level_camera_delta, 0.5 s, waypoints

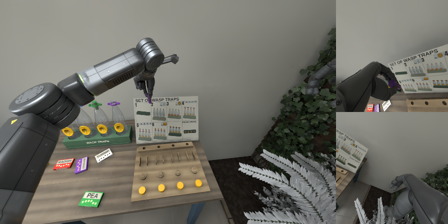R 439 161 294, 0 100 0, 9 0 100, 52, tips 15 13 124, 24 80 125, 7 80 125, -10 40 66, -21 39 59. L -91 271 505, 0 100 0, 46 0 -89, 9, tips 15 -36 123, 23 -59 125, 6 -60 125, -10 -43 56, -22 -42 51. Base. Head 0 36. Camera 642, 0 59 80, 100 0 0

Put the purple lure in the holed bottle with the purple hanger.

R500500500500500500499t500500500i500500500m500500500r500500500l500500499 L377479532500500500491t501492498i499504498m500504498r500500500l501501501 B500500500 E501500
